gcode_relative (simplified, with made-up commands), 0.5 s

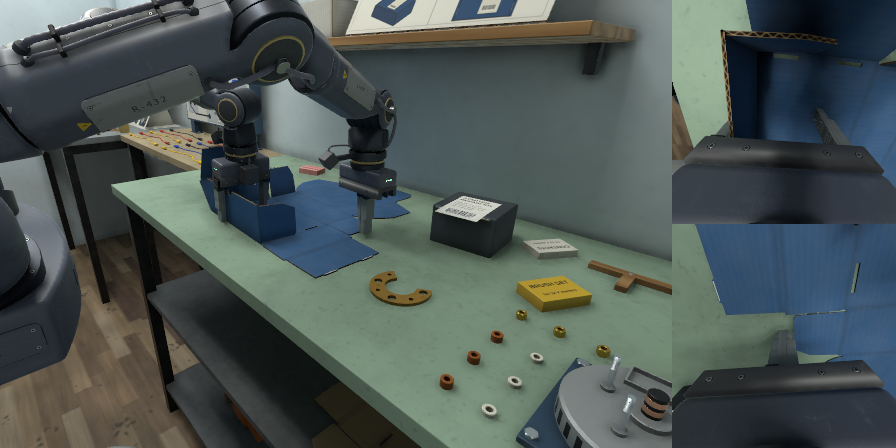R 641 -208 19, 0 0 -100, 5 100 0, 0. L 512 41 15, 1 11 -99, 100 -4 1, 89. Base. Camera 120 -695 315, 62 68 -38, 74 -67 0

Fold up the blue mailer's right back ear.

T1 G91 G1 X3.2 Y12.4 Z-4.9
T2 G91 G1 X-0.2 Y-0.3 Z0.2 A0.0 B0.0 C0.0 S89.6
